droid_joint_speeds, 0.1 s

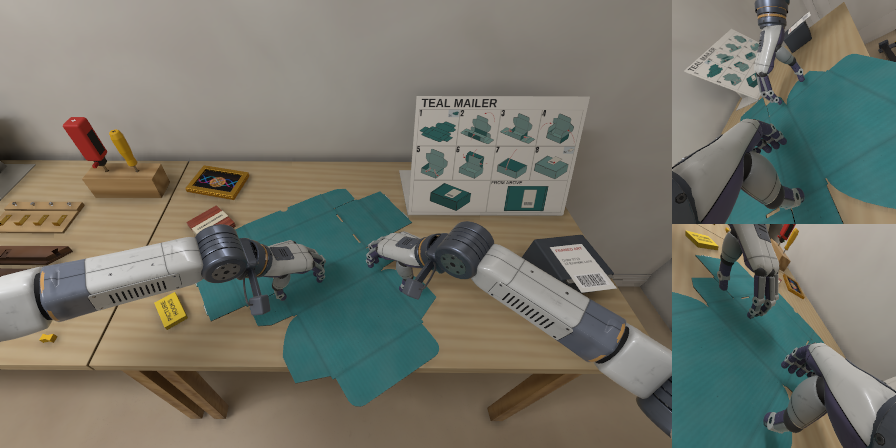R joints 33 40 -52 105 46 -53 5, 526 -111 47, 7 4 -100, 71 70 8, 70, tips 15 4 125, 21 90 126, 4 89 125, -12 90 122, -27 91 108. L joints 56 45 -84 107 55 -38 6, 496 76 49, 8 -6 -100, -51 86 -9, 70, tips 15 -4 124, 21 -89 126, 4 -90 125, -12 -90 122, -28 -91 108. Torso joints 692. Base. Head 0 48. Camera 129 0 651, 67 0 -74, 0 -100 0

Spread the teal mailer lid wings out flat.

[0.29, -0.23, 0.00, -0.88, 0.99, 0.60, -1.15, 0.27, 0.000, 0.000, 0.000, 0.000, 0.000, 0.000, 0.000, 0.000, 0.000, 0.000, 0.000, 0.000, 0.000, 0.000, 0.000, -0.33, 0.36, 0.05, 0.39, -0.17, 0.55, -0.06, 0.27, 0.000, 0.000, 0.000, 0.000, 0.000, 0.000, 0.000, 0.000, 0.000, 0.000, 0.000, 0.000, 0.000, 0.000, 0.000, 0.000, 0.000, 0.000, 0.00, 0.00, 0.00]
